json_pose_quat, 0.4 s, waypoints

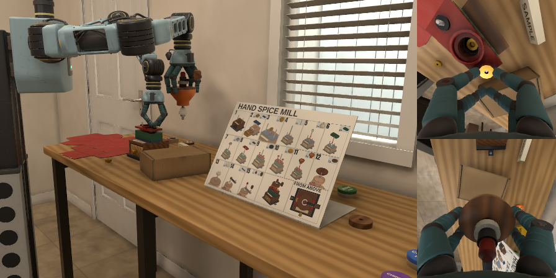R 490 -158 302, 0 0 -100, 92 39 0, 76, tips 18 -45 131, 19 47 131, -19 47 131, -19 -45 131. L 420 31 152, -3 -8 -100, 95 -32 0, 18, tips 18 17 130, 19 -17 131, -19 -6 126, -19 6 126. Base. Camera 158 -1412 406, 32 92 -21, 95 -32 1
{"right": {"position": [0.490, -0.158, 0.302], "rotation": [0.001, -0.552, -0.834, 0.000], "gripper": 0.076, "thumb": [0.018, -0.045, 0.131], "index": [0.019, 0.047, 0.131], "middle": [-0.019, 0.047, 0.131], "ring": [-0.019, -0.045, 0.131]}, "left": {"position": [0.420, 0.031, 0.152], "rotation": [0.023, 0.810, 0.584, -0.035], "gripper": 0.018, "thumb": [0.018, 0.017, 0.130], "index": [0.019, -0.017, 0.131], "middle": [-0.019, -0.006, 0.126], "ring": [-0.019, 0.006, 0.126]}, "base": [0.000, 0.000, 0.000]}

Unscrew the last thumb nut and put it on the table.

{"right": {"position": [0.490, -0.157, 0.303], "rotation": [0.000, -0.552, -0.834, 0.001], "gripper": 0.061, "thumb": [0.018, -0.017, 0.128], "index": [0.023, 0.003, 0.122], "middle": [-0.015, 0.004, 0.122], "ring": [-0.014, -0.005, 0.122]}, "left": {"position": [0.439, 0.036, 0.153], "rotation": [0.040, 0.367, 0.929, -0.016], "gripper": 0.003, "thumb": [0.019, 0.005, 0.126], "index": [0.019, 0.002, 0.123], "middle": [-0.019, 0.001, 0.123], "ring": [-0.019, -0.001, 0.123]}, "base": [0.000, 0.000, -0.001]}
